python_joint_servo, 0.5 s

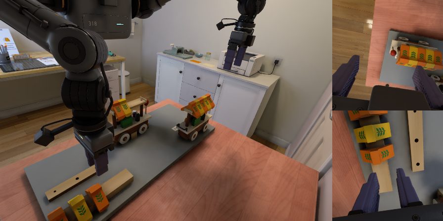R joints 101 42 -126 86 -62 10 45, 530 -328 128, -1 0 -100, -100 1 1, 32. L joints 120 22 -129 71 -73 35 135, 604 238 331, 0 0 -100, 0 -100 0, 94. Torso joints 621. Base. Camera 839 -454 486, -54 67 -51, 74 66 9
right.servo_j([1.765, 0.732, -2.203, 1.509, -1.085, 0.179, 0.779])
right.gripper.move(0.032)
left.servo_j([2.096, 0.377, -2.255, 1.247, -1.282, 0.607, 2.361])
left.gripper.move(0.094)
torso.move(0.621)
base.move(0.000, 0.000, 0.000)

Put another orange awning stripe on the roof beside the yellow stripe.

right.servo_j([1.693, 0.724, -2.168, 1.372, -1.080, 0.189, 0.673])
left.servo_j([2.097, 0.376, -2.255, 1.247, -1.282, 0.608, 2.360])
